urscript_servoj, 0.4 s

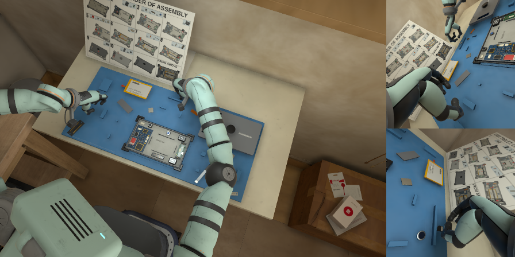R joints 88 24 -53 49 103 -73 -1, 670 -1 38, -1 0 -100, 54 84 -1, 0, tips 15 30 90, 16 45 91, 6 37 62. L joints 118 91 -110 127 90 -47 55, 485 235 94, 0 0 -100, -91 42 0, 14, tips 14 -21 91, 14 -58 91, 5 -37 62. Torso joints 196. Base. Camera 197 -206 996, 35 10 -93, 36 -93 3
servoj([1.5288, 0.4225, -0.9175, 0.8570, 1.7927, -1.2754, -0.0150]) # right
rq_move(255) # right
set_thumb([0.015, 0.030, 0.090]) # right
set_index([0.016, 0.045, 0.091]) # right
set_middle([0.006, 0.037, 0.062]) # right
servoj([2.0666, 1.5915, -1.9117, 2.2084, 1.5679, -0.8259, 0.9605]) # left
rq_move(210) # left
set_thumb([0.014, -0.021, 0.091]) # left
set_index([0.014, -0.058, 0.091]) # left
set_middle([0.005, -0.037, 0.062]) # left
set_torso([0.196])
set_base([0.000, 0.000, 0.0000])

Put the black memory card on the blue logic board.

servoj([1.5422, 0.3478, -0.8737, 0.6621, 1.8364, -1.2782, -0.2323]) # right
rq_move(253) # right
set_thumb([0.015, 0.031, 0.090]) # right
set_index([0.016, 0.047, 0.092]) # right
set_middle([0.005, 0.036, 0.063]) # right
rq_move(209) # left
set_thumb([0.014, -0.020, 0.091]) # left
set_base([0.000, 0.000, -0.0001])
